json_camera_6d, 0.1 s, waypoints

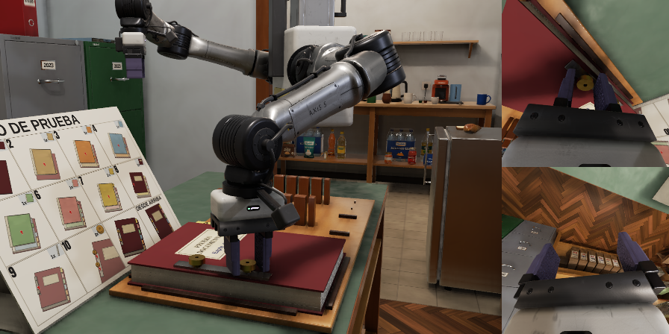R -306 -249 1282, 0 98 20, 15 20 -97, 94. L -5 135 690, 0 98 19, -95 6 -30, 32. Base. Camera 340, 0 -98 -20
{"right": {"position": [-0.306, -0.249, 1.282], "rotation": [0.988, -0.032, 0.150, 0.153, 0.195, -0.969], "gripper": 0.094}, "left": {"position": [-0.005, 0.135, 0.690], "rotation": [0.308, 0.185, -0.933, -0.951, 0.061, -0.302], "gripper": 0.032}, "base": [0.000, 0.000, 0.000]}

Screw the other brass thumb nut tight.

{"right": {"position": [-0.306, -0.249, 1.282], "rotation": [0.988, -0.032, 0.150, 0.153, 0.195, -0.969], "gripper": 0.094}, "left": {"position": [-0.004, 0.135, 0.690], "rotation": [0.879, 0.090, -0.469, -0.477, 0.173, -0.862], "gripper": 0.032}, "base": [0.000, 0.000, 0.000]}
